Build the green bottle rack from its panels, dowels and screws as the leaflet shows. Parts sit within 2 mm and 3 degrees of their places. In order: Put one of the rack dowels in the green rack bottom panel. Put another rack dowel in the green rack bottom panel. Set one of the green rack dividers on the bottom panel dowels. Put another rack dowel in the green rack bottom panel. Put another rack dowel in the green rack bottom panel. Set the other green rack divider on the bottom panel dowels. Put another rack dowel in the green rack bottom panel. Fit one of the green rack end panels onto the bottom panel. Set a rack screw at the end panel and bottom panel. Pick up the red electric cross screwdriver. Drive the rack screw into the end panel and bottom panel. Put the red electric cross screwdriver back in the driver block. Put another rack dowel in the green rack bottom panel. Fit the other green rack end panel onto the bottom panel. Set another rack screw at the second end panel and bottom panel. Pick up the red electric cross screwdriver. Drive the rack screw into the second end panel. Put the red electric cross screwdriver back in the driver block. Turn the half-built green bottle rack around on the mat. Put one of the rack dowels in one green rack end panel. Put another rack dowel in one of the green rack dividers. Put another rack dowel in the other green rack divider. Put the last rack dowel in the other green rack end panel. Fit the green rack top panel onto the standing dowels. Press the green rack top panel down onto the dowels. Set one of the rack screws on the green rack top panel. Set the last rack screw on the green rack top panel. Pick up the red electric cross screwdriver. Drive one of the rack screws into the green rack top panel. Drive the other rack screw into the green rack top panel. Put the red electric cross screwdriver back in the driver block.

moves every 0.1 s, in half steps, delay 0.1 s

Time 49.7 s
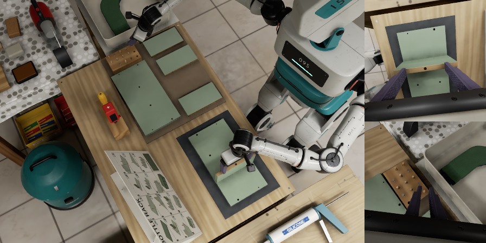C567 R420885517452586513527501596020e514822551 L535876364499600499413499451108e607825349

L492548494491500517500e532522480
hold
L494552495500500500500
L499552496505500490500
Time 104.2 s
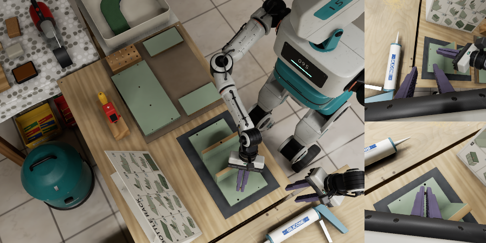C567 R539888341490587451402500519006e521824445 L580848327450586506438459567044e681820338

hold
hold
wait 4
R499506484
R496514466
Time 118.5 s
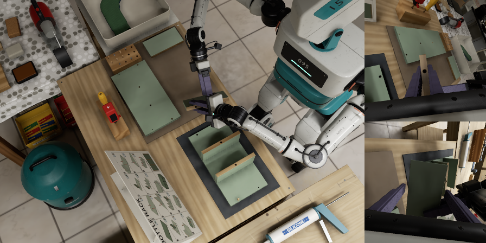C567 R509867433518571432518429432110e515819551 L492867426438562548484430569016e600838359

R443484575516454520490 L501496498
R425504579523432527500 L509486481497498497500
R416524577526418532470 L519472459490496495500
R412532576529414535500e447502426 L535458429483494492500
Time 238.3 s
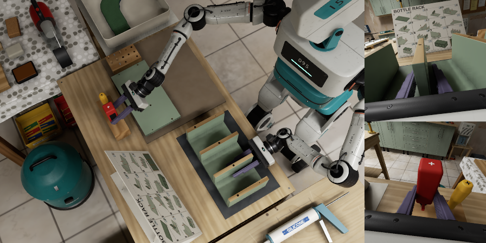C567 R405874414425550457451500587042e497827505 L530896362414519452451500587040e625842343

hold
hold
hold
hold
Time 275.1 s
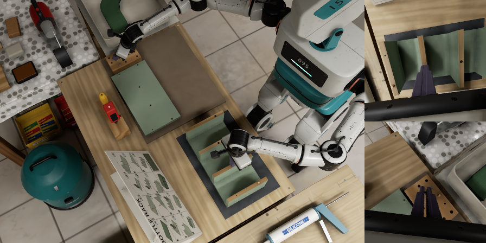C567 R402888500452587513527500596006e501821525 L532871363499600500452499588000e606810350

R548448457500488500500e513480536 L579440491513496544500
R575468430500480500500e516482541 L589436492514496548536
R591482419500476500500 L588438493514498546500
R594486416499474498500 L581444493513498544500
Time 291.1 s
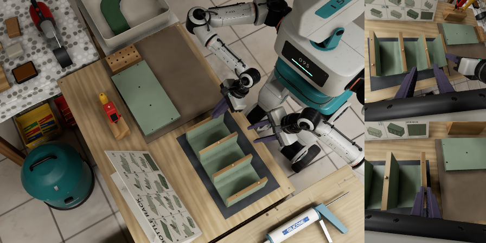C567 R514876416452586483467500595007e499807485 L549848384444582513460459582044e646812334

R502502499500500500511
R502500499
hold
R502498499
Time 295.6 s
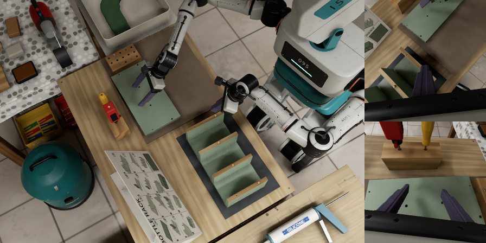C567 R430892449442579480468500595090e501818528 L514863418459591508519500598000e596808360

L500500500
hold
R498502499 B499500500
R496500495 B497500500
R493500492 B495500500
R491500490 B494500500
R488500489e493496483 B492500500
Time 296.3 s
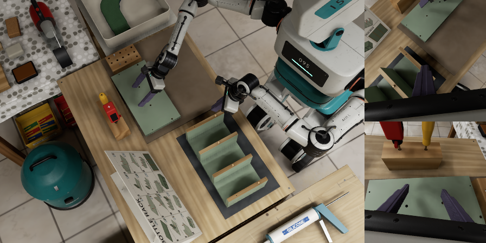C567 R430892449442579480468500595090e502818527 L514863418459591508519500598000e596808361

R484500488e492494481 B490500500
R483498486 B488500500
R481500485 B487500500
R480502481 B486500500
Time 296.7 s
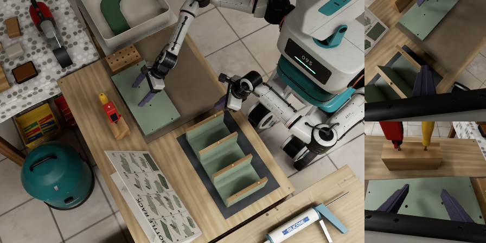C567 R430892449442579480468500595090e504817526 L518863421459591508519500598000e600807364

R480502481 B486500500
R478500482 B485500500
R477498480 B484500500
R475498480 B484500500
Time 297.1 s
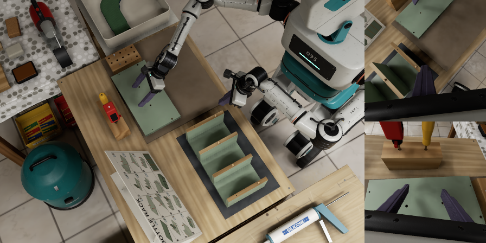C567 R430892449442579480468500595090e507818524 L522863425459591508519500598000e604807368

R477500480 B485500500
R477502480 B485500500
R478500482 B485500501
R480498483 B486500501
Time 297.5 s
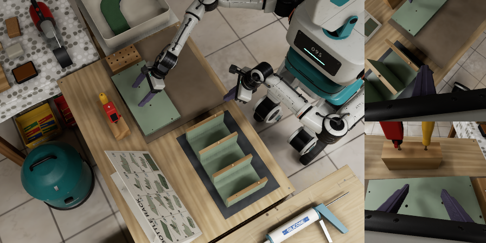C567 R430892449442579480468500595090e511819522 L527863430459591508519500598000e609807373

R482500482 B487500500
R481500485 B488500500
R483500486 B489500500
R488500489 B491500500
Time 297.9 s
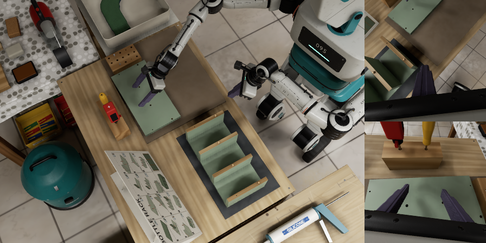C567 R430892449442579480468500595090e515820519 L532863434459591508519500598000e614807377

R489500493 B493500500
R491500492 B495500500
R494500495 B497500500
hold
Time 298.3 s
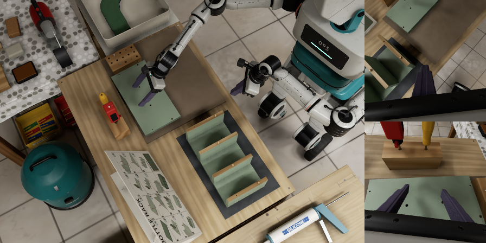C567 R430892449442579480468500595090e518821518 L535863436459591508519500598000e617807379

hold
R498512501
R498524501
R498528501
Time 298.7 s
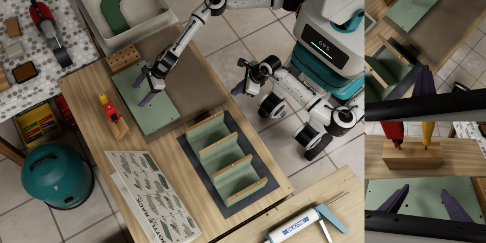C567 R430893449442579480468500595090e518822517 L535863436459591508519500598000e617807379

R498528501
R498522501
R503516503
R517512508
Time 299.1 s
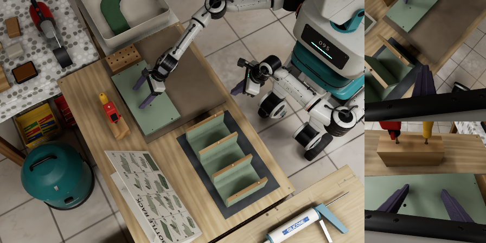C567 R430898449442579480468500595090e518824516 L535863436459591508519500598000e617807379

R534512517501500496500
R555512530502502491500
R568514538503502491500
R577514540503502489500
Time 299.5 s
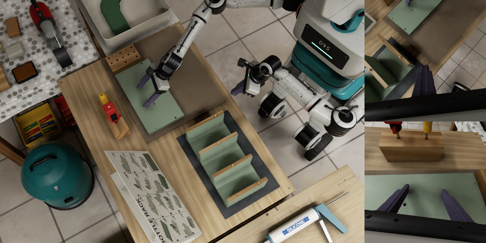C567 R436898452442579481468500595090e518823523 L535863436459591508519500598000e617808379

R579514541503500489500e507482560
R580514543503500489500e512486561
R580514543503502489500e513494559
R580514543503502489500e513494552
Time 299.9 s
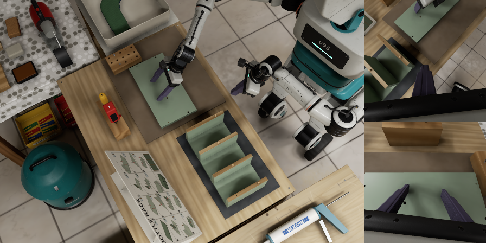C567 R452898461446582482468500595090e520820537 L535863436459591508519500598000e617807379

R581514541503502489500 L498502501
R580514543503500489500 L490512509506496505500
R580514543502500487500 L478528519514492511500
R581514543502502487500 L465548529522486517500
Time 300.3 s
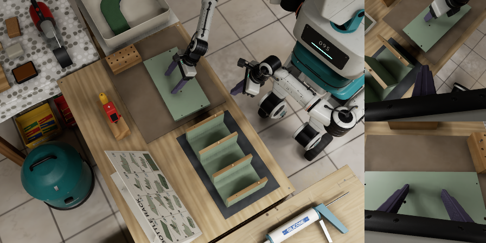C567 R468898469450585484469500595090e523819548 L534864437457590509518499598000e617809379

R581514541503502489500 L455566538527482521500
R581514541503500489500 L447576545533480526500
R581514543502500487500 L443578548536478529500
R579514541502502487500 L447572547535480527500
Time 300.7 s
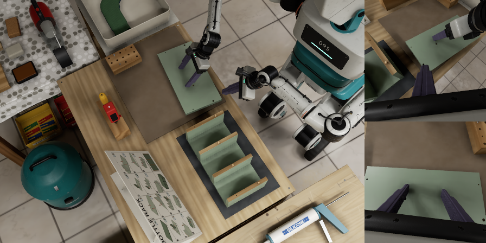C567 R485899477454588485470500595090e528819558 L525877444443580519507481598000e617823378

R575514540503502489500 L454564541530482524500
R562514532 L465548529522486518500
R545514524502500491500 L477532519514490512500
R527514515 L486516510509494508500
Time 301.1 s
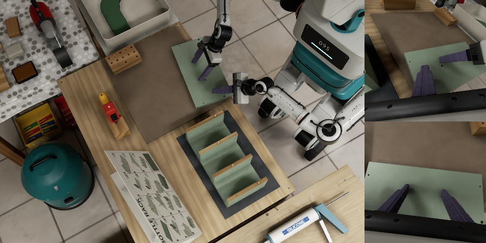C567 R499899484458590487470500595090e533819566 L515891453427563526499461592000e618843383

L495506504503498503500
hold
L499500498
hold
R510514505501496496500
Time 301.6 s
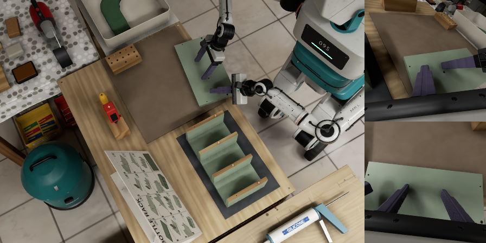C567 R501899486459590487470500595090e534819567 L513893454424560527498457590000e619847385

R512514507501490496500
R512514507501486496500
R512514507501484496500
R512514507501484496500
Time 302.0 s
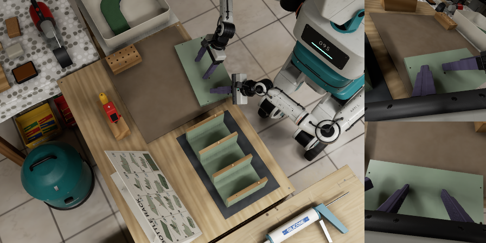C567 R503899486461591485464500593090e535819569 L513893454424560527498457590000e619847385

R511514507501486498500
hold
R508514506501496496500
hold
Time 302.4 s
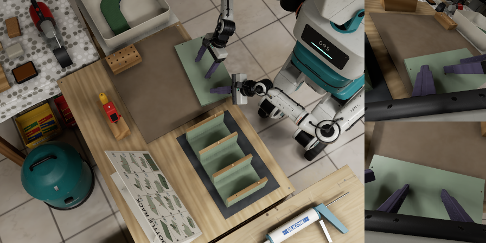C567 R504899486462590482456500590090e537819571 L513893454424560527498457590000e619847385

hold
R508516506501492496500
R511516507501486496500
R511516507501484496500
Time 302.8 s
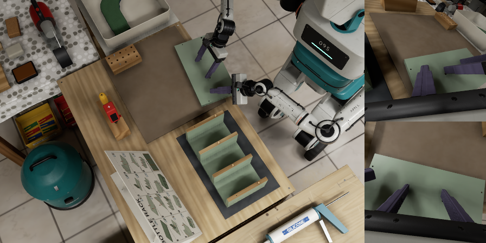C567 R504899487462591481454500589090e538819572 L513893454424560527498457590000e619847385

R509516508501484496500
hold
hold
hold
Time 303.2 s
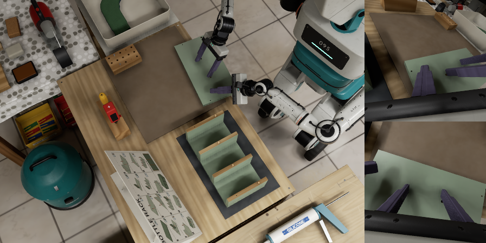C567 R505899487464591477446500584089e540819575 L513892454424560527498457590000e619847385

R503516503501496498500 L494508500500504500500
L489514497500508500500
L484518496500510500500
R503514503 L485518498500510500500
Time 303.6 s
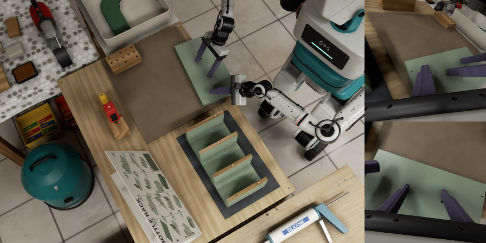C567 R505899487464591477446500584090e540819575 L512894454425560529501457590000e618847385

R503496503 L487516498499510498500
R493476506502498501494 L489514499499508498500
R449462511500502521500 L493508498
R410464519502506541485 L500506500500502500500
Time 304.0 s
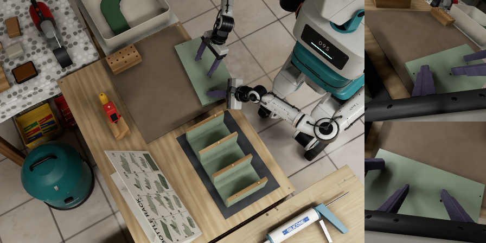C567 R504896488464591478445499584090e541819575 L509897453428560534507458590000e617844385

R395472525504506557500
R405476526507502567491
R451478523510492568500
R496478516515484564491
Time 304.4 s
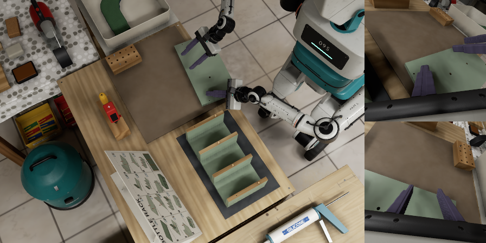C567 R484890493432571482453476585066e542820576 L509897453428560535508457590000e617844385

R534480511521478563500
R560482505525474562492
R581486505532474559500
R595492505539474555495
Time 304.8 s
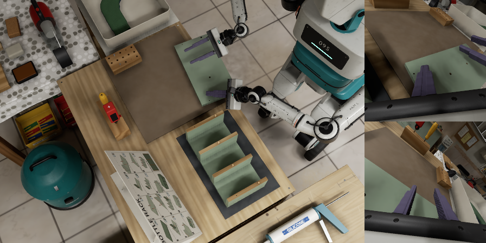C567 R489886496409535477460443572049e540822575 L509897453428560535508457590000e617844385

R609500507546478549500e479566465
R614506512550482543500e498582473
R621512514556486540500e510594476
R615514514554488534500e528590488
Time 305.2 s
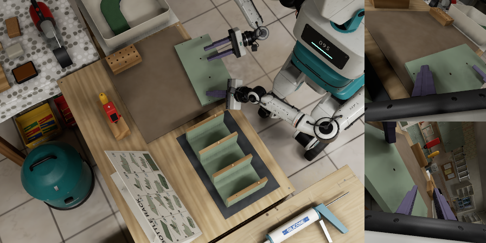C567 R512885498406510467476412541044e537835567 L509897453428560535508457590000e617843385

R597528509548490529500e545584503
R579548506543492527500e555578509
R542562500528494519500e548558507
R502566493e533534505
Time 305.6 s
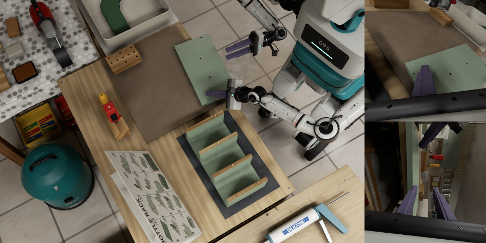C567 R534892501407501462496400505044e545854567 L509897453428560535508457590000e617843385

R471548486e519512509
R454524480501500498500e505494509
R448508480
R448502480
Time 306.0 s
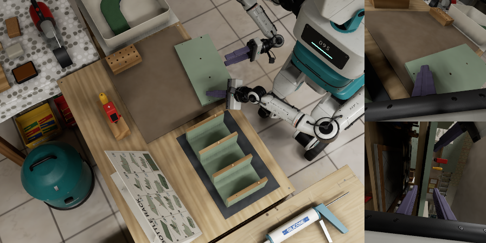C567 R530902498408500461500400500044e550858568 L509897453428560535508457590000e617843385

R454500480
R461500482500500500460
R474500491500500500460
R489500497500500500460
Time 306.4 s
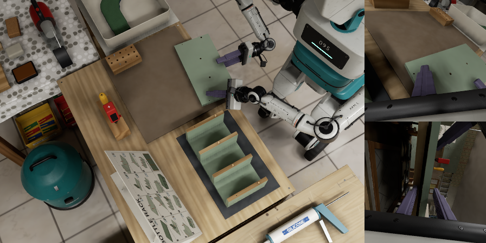C567 R520902494408500461500400500044e547855567 L509897453428560535508457590000e617843385

hold
R500500500500500500462
hold
hold
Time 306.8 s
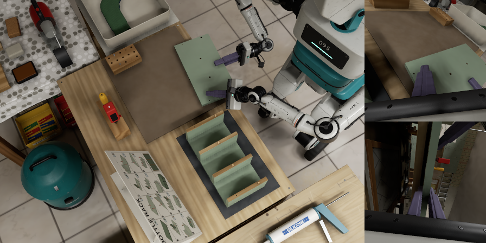C567 R518902493408500461500400500016e547855567 L509897453428560535508457590000e617843385

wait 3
L501484498
L503458491498498499500
L507426469495496497500
R500496500 L516412443494494495500
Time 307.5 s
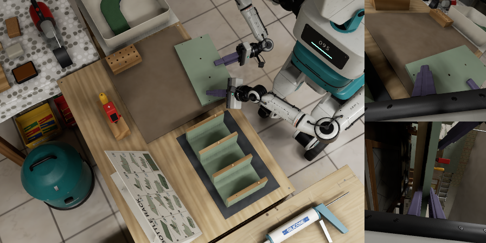C567 R519902493408500461500400500016e547855567 L509893453428560534508458590000e617841384

R498476499499500498500 L524412418492492494500
R489452493495498497500 L528422404489490491500
R465426479482494497500 L531430393489488491500
R440414468471492494500 L533440386487488491500
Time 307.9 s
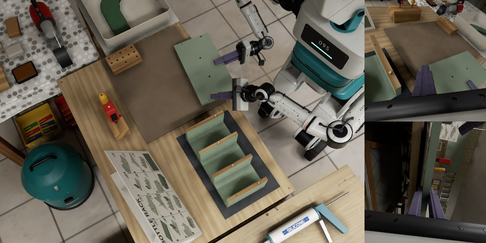C567 R518898493408503461496400500016e546851569 L514874436429565526500464593000e622826373

R425410460464492490500 L533450380486488489500
R423412458459492487500 L535452379486488489532
R423414458454494485500 L535454379486488489500
R425414458446496481500 L535456379486488489540
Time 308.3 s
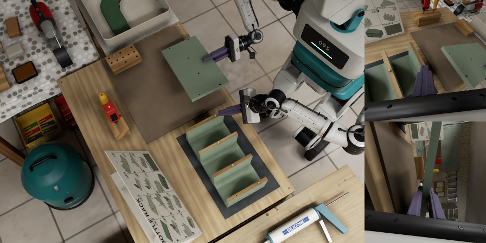C567 R503880484411504454483404524016e541834573 L521862410432572512489473596000e633814364

R429418458441498476500 L534456377486488489540
R434422459436500475500 L536458377485486490540
R441432463436500473500 L538466374485486490540
R451444469435500471500 L538474374486486489540
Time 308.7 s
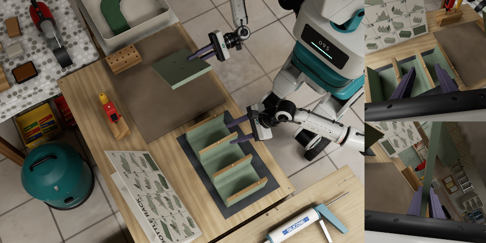C567 R487863475413503451464429560016e540826574 L529853383437578498478485596065e643807359

R462456472435502471500 L536488377486486489540e527482492
R473466473435502471500 L533504388486488489524e521490494
R482476476435502471500 L525514415489492493500e517498495
R491482478437500471500 L517516445493494496500e509506495
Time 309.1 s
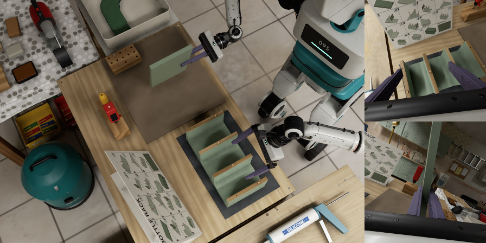C567 R479854468413502451452476584016e538827572 L537850357444582485469496595128e649804357

R498492480437500471500 L509510474e501506498
R504496480437502471500
R511502480436502469500
R516502476437500471500
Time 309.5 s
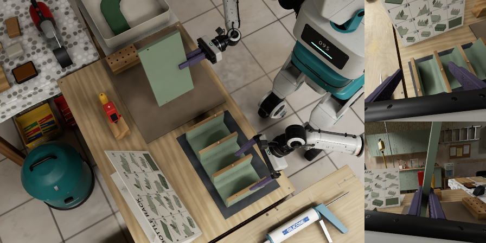C567 R478853464412501452454530584016e537832569 L540852349446582481466500594128e650805357

R522506475438498473500e494532479
R525510472437498471500
R530512466437500471500
R538516459439500470500
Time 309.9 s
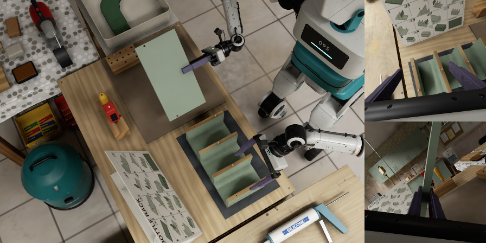C567 R482855458413500451468575558016e536839564 L539852349446582481466500594128e650805357

R544520451439498470500
R547520448441498471500
R541516455451498477500
R532510466466498485500
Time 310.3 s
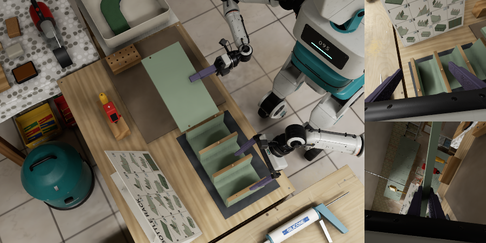C567 R491860448412500452491598517016e537856554 L539852349446582481466500594128e650805357

R518502482482498495500
hold
hold
R500494500499500502500
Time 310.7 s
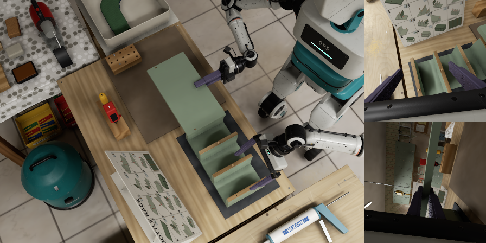C567 R496862444413500451499600501016e539862550 L539852349446582481466500594128e650805357

R500494500497500503500
hold
hold
hold
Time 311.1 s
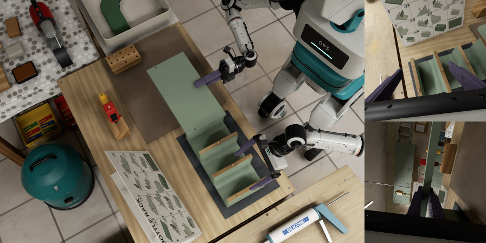C567 R495862444413500451500600500016e539862550 L539852349446582481466500594128e650805357

hold
R502494499
L502498499
R502494499
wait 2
R513494481497502503500
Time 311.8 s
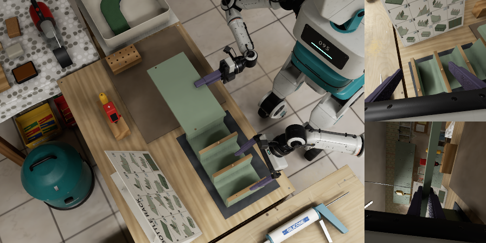C567 R496862444413500451500600500016e539862550 L540852349446582481466500594128e651805357

R527496459e501532448
R543500429
R555500411
R564502400
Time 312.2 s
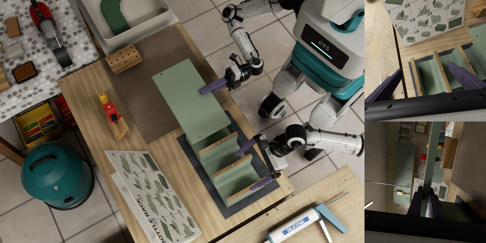C567 R502863432412500453499600500016e540869539 L540852349446582480466500594128e650805357

R567500397e532540382
R567500397e536528383
R565500397499498502500e542518387
R565502397e547508390
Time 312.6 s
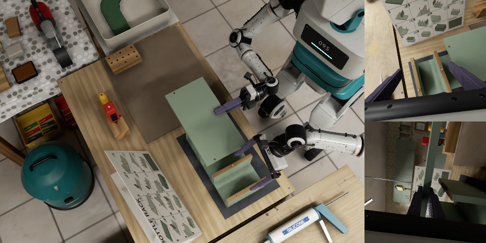C567 R517864410412499453499600500016e548879513 L540852349446582480466500594128e650805357

R567502397e550500395
R565508402499498504500e553494405
R558516414e553490418
R542522437
